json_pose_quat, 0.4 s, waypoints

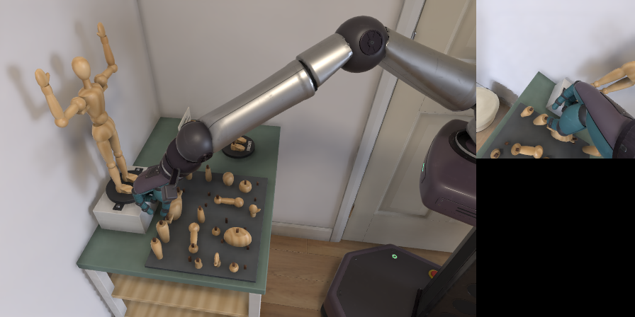R 643 474 154, 0 0 -100, 91 41 0, 8, tips 15 30 124, 15 63 126, 6 43 74, -10 41 66, -21 39 60. Camera 218 763 745, 41 -62 -67, -84 -55 -1
{"arm": {"position": [0.643, 0.474, 0.154], "rotation": [0.002, -0.542, -0.840, -0.001], "gripper": 0.008, "thumb": [0.015, 0.030, 0.124], "index": [0.015, 0.063, 0.126], "middle": [0.006, 0.043, 0.074], "ring": [-0.010, 0.041, 0.066], "little": [-0.021, 0.039, 0.060]}}

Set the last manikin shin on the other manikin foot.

{"arm": {"position": [0.635, 0.509, 0.125], "rotation": [0.002, -0.539, -0.842, 0.002], "gripper": 0.007, "thumb": [0.015, 0.031, 0.124], "middle": [0.006, 0.044, 0.074], "ring": [-0.010, 0.041, 0.065], "little": [-0.021, 0.040, 0.059]}}
